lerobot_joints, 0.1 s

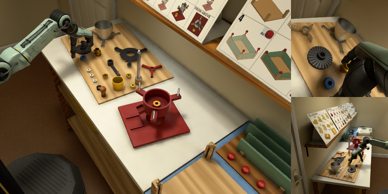R joints 4 -1 109 3 -74 -3, 560 1 79, -4 2 -100, 100 0 -4, 78, tips 19 -9 149, 19 123 149, 8 53 89, -14 48 80. Torso joints 785. Base. Camera -205 -892 885, 59 37 -71, 56 -83 3
{"j1.pos": 3.6, "j2.pos": -1.0, "j3.pos": 109.3, "j4.pos": 3.3, "j5.pos": -73.7, "j6.pos": -3.3, "grip.pos": 67, "thumb_x.pos": 19.4, "thumb_y.pos": -8.8, "thumb_z.pos": 148.5, "index_x.pos": 19.4, "index_y.pos": 123.2, "index_z.pos": 149.0, "middle_x.pos": 7.8, "middle_y.pos": 52.9, "middle_z.pos": 89.3, "ring_x.pos": -13.5, "ring_y.pos": 48.1, "ring_z.pos": 79.8, "t1.pos": 784.7, "forward.pos": 0.0, "left.pos": 0.0, "turn_left.pos": 0.0}

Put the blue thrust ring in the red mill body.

{"j1.pos": 3.0, "j2.pos": -3.2, "j3.pos": 109.5, "j4.pos": 2.6, "j5.pos": -68.6, "j6.pos": -3.1, "grip.pos": 55, "thumb_x.pos": 19.4, "thumb_y.pos": 3.3, "thumb_z.pos": 148.9, "index_x.pos": 19.4, "index_y.pos": 114.5, "index_z.pos": 150.5, "middle_x.pos": 7.8, "middle_y.pos": 52.9, "middle_z.pos": 89.5, "ring_x.pos": -13.5, "ring_y.pos": 48.1, "ring_z.pos": 79.9, "t1.pos": 784.7, "forward.pos": 0.0, "left.pos": 0.0, "turn_left.pos": 0.0}
